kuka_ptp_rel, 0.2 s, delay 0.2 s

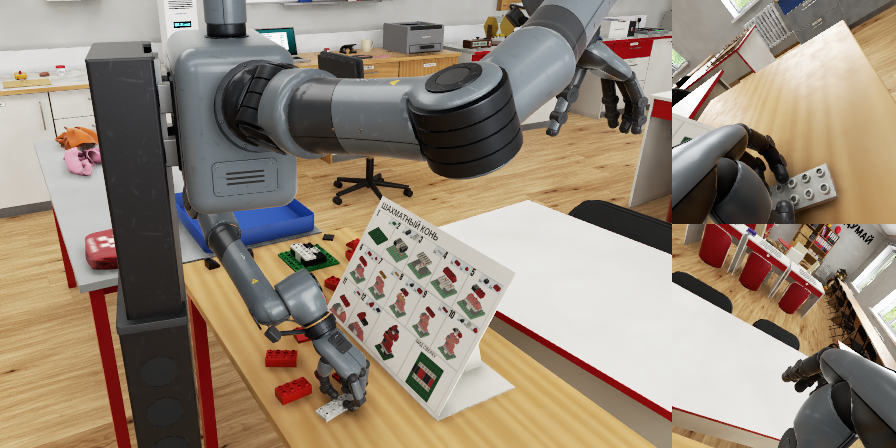R joints 61 85 -34 105 -100 80 -144, 553 -243 533, 1 0 -100, 100 0 1, 96, tips 17 -13 122, 29 106 123, 6 107 125, -18 107 121. L joints -11 14 -78 92 -30 -44 37, 200 -139 6, 0 0 -100, -63 77 0, 7, tips 17 -30 108, 25 -62 109, 6 -44 75, -13 -40 66. Torso joints 769. Base. Camera -75 -977 760, 27 87 -40, 96 -30 0

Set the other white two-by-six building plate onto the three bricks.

R: PTP_REL {A1 0.01, A2 0.02, A3 0.01, A4 0.05, A5 0.00, A6 0.02, A7 0.04}
L: PTP_REL {A1 -0.12, A2 0.37, A3 -0.17, A4 1.59, A5 0.40, A6 -1.12, A7 -0.63}
L: GRIP(3.3)
L: SET_thumb({thumb_x 0.0, thumb_y -1.0, thumb_z -0.2})
L: SET_middle({middle_x 0.0, middle_y 0.0, middle_z -1.0})
L: SET_ring({ring_x 0.1, ring_y 0.0, ring_z -2.6})
